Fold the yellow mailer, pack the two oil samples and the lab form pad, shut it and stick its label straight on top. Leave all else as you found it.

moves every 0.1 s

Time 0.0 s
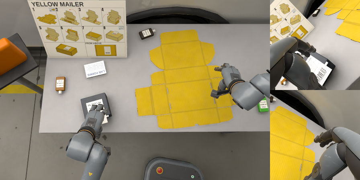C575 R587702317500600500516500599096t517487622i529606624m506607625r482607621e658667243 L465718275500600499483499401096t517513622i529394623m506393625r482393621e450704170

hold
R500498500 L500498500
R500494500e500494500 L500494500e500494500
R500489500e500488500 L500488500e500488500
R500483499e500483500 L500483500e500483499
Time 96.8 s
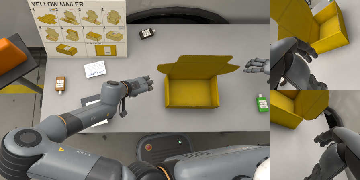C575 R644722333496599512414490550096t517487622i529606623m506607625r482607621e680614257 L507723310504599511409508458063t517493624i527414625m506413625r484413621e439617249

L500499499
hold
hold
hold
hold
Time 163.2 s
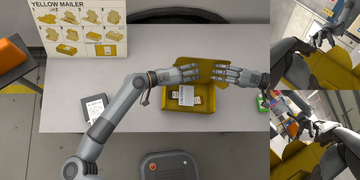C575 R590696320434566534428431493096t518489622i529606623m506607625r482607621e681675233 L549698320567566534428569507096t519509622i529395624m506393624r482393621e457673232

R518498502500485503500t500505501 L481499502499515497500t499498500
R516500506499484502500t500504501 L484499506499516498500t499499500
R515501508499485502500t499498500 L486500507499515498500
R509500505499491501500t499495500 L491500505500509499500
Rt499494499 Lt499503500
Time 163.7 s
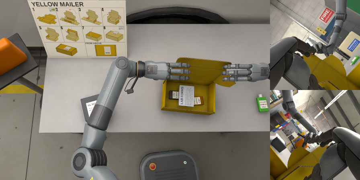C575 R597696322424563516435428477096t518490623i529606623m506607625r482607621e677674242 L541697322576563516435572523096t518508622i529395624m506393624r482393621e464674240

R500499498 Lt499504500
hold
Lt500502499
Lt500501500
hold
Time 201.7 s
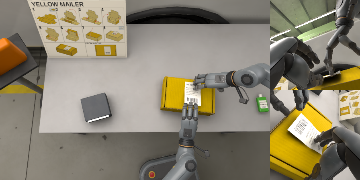C575 R586727318509600503402508518096t517487622i529606623m506608625r482607621e667654259 L566723291525545586516585451025t516474623i525432625m506432625r486432621e496714173

hold
Rm500500502 L499501502500500500500
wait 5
Rm500500501
R502510499 L496499498t500505501i500496500m500496500r500495500
R499501499497500497500 L486493487t500510501i501490500m500490500r499490500
R496494497498500498500 L476487477t500515500i501485500m500486499r499489500
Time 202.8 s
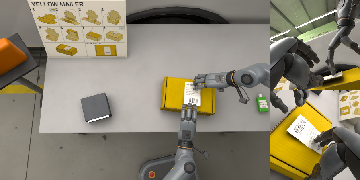C575 R586727318509600502402509518096t517487622i529606623m506608625r482607621e667653259 L564722289525545586516585450033t516478624i526429625m506428625r485428621e493713170

R496489495 L473484472t500517500i502483500m500484500r499487500
R497488489499500499500m500500499 L477485474t500519500i502482500m500482500r499485500
R498494474 L489492486t500515500i501486500m500485500r499483500
R498499465
R499501470
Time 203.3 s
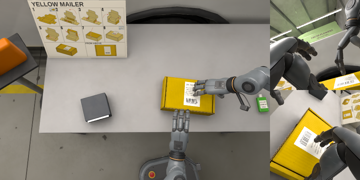C575 R584724308510599501402510518096t517487622i529606623m506607625r482607621e670649256 L555716279525545586516585450080t516502624i528405625m506405625r483406622e485708159

R499503479
R499507488
R499510495500500499500
R500510499500500498500 L500500500
R501509500499500497500 L500500500
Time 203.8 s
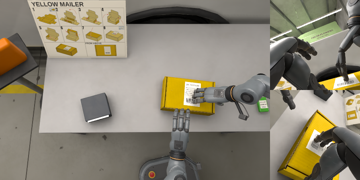C575 R583727301511599501402511518096t517487622i529606623m506607625r482607621e672649255 L555716279525545586516585450082t516503624i528404625m506404625r483404621e485709160

R502508501499500496500
R504509500500500495500
R504510500
R503507501498500498500m500499501
R501500501498500502500
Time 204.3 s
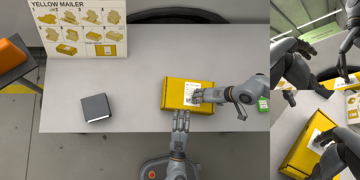C575 R584728301514599502403513518096t517487622i529606623m506608623r482607621e671649256 L555716279525545586517585451082t516503624i528404625m506404625r483404621e485708160

R503490500499500503500m500498502
R512476501
R522470501500500500500
R531473502m500500499
R536477502
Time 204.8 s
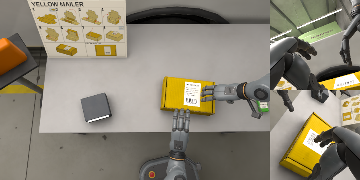C575 R592717302510599501402510518096t517487622i529606623m506606625r482607621e678642249 L555716279525545586517585450082t516503624i528404625m506404625r483404621e485708160

R537478504
R531482503m500501500
R516490501
hold
hold
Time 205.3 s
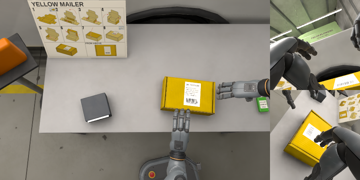C575 R605709303510599501402510518096t517487622i529606623m506607624r482607621e682636241 L555716279525545586516585450082t516503624i528404625m506404625r483404621e485708160

R500501501
hold
hold
R500500499 L500499498
L500499497
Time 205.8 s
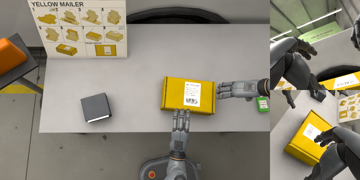C575 R605709303510599501402510518096t517487622i529606623m506607625r482607621e682636241 L555716279525545586517585450082t516503624i528404625m506404625r483404621e485708159

hold
R501500500
hold
hold
hold
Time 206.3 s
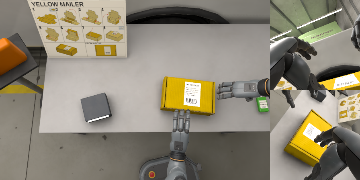C575 R605709303510599501402510518096t517487622i529606623m506607625r482607621e682636241 L555716279525545586517585450082t516503624i528404625m506404625r483404621e485708159

hold
hold
hold
hold
hold
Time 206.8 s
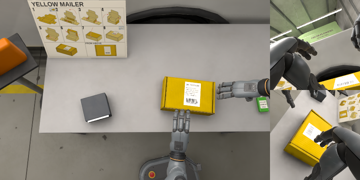C575 R605709303511599501402510518096t517487622i529606623m506607625r482607621e682636241 L555716279525545586517585450082t516503624i528404625m506404625r483404621e485708159

done
